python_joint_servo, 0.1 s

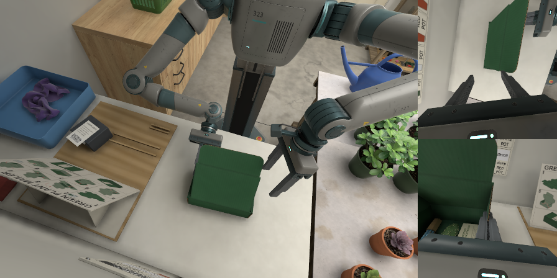R joints 47 38 -90 124 -27 -87 94, 619 -152 119, 96 -2 -29, -3 -100 -2, 2. L joints 116 26 -119 102 102 -57 -5, 648 86 280, 20 -15 -97, -95 -27 -15, 80. Torso joints 808. Base. Camera 923 -77 875, -52 -7 -85, -22 97 5
right.servo_j([0.812, 0.671, -1.579, 2.166, -0.470, -1.525, 1.638])
right.gripper.move(0.002)
left.servo_j([2.017, 0.462, -2.083, 1.781, 1.775, -0.995, -0.089])
left.gripper.move(0.080)
torso.move(0.808)
base.move(0.000, 0.000, 0.000)

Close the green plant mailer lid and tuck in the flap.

right.servo_j([0.811, 0.671, -1.578, 2.167, -0.472, -1.526, 1.640])
right.gripper.move(0.000)
left.servo_j([1.989, 0.286, -2.035, 1.567, 1.940, -1.148, -0.305])
left.gripper.move(0.082)
torso.move(0.807)
